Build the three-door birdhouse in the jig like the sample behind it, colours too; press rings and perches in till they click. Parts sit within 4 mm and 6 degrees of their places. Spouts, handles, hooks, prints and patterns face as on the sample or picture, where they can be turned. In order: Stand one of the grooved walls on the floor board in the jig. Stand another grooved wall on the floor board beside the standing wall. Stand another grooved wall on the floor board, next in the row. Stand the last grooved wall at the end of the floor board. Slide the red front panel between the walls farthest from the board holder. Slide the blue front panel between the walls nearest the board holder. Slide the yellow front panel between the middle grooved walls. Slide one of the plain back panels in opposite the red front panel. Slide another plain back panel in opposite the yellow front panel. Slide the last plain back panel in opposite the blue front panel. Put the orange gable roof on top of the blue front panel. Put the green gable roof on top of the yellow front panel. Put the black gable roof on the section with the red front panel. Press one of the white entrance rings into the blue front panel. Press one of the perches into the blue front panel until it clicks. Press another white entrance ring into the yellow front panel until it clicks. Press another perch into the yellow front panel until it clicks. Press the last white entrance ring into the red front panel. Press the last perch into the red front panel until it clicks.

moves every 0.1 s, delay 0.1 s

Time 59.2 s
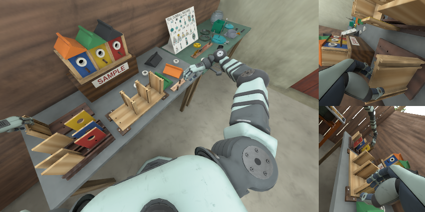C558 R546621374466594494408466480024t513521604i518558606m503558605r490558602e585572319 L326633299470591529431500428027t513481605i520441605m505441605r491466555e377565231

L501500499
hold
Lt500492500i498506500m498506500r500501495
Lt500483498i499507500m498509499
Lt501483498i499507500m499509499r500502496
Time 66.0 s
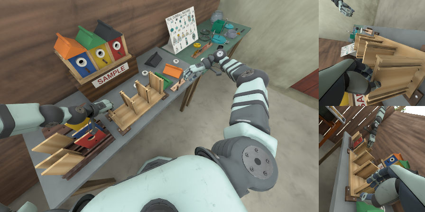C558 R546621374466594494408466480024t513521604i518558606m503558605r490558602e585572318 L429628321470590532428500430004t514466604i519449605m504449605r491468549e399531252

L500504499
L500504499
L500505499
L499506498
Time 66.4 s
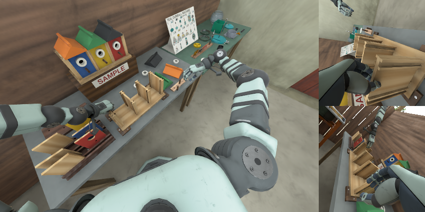C558 R546621374466594494408466480024t513521604i518558606m503558605r490558602e585572319 L429630322470590532428500430004t514466604i519449605m504449605r491468549e399532253

L499506498
L499505498
hold
hold
L498508498
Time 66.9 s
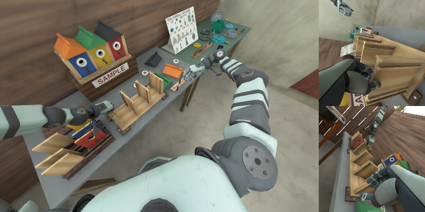C558 R546621374466594494408466480024t513521604i518558606m503558605r490558602e585572319 L429631322470590532428501430004t513466604i519449605m504449605r491468549e399533254

L497512497
L497514496500499500500
L497514496
hold
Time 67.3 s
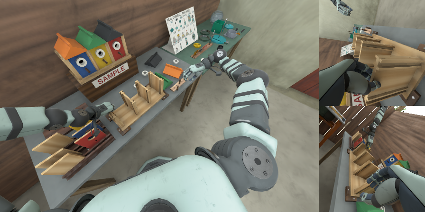C558 R546621374466594494408466480024t513521604i518558606m503558605r490558602e585572319 L429633322470589533429502430004t513466604i519449605m504449605r491468549e397535255

L497511496
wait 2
L498508497
L499505498499500500500
L500503499
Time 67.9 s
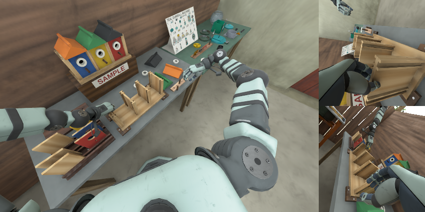C558 R546621374466594494408466480024t513521604i518558606m503558605r490558602e585573319 L429633322470589533429502430004t512465604i519449605m504449605r491468549e397535255

L500502499
L500502499
hold
hold
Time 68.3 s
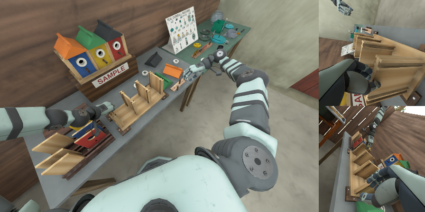C558 R546621374466594494408466480024t513521604i518558606m503558605r490558602e585572319 L429633322470589533429502430004t513466604i519449605m504449605r491468549e398535254

L500502498t503484493i499508497m500508497
L500501498t501494498i500503499m500503499
Lt500501500i500499500m500499500
hold
Lt500501500m500499500
Li500499500
Lt500503500i500497500m500497500
Lt500509500i500493500m500494500r500500502
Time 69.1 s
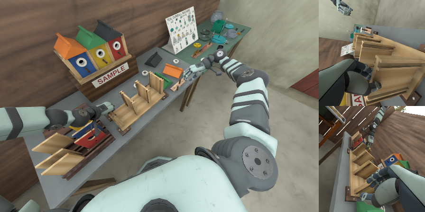C558 R546621374466594494408466480024t513521604i518558606m503558605r490558602e585572318 L429633321470590533429502430010t513468605i519446605m504446606r491468549e398534254

L499499499t500511500m501493500r500499504
L500494499i500497500m501496500
L500488499m501500500r500499503
L500483499i501502500r500499502
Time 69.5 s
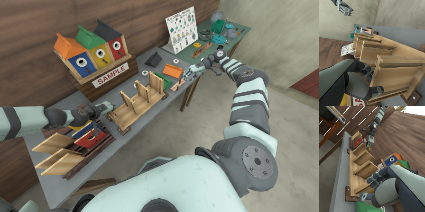C558 R546621374466594494408466480024t513521604i518558606m503558605r490558602e585572318 L429630321470590533429502430026t513479605i519440605m505440606r491467553e399532253

L500480499m500502500r500499502
L500482499i500502500
L500487499
L500494499
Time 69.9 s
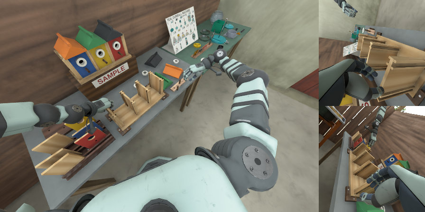C558 R546621374466594494408466480024t513521604i518558606m503558605r490558602e585572319 L429623321470590533429502430024t513479605i520442605m505442606r491466555e400527249

hold
hold
L500500499
R500495498e500495500 L500496499e499497500
R500489498e500488500 L500489499e499490500
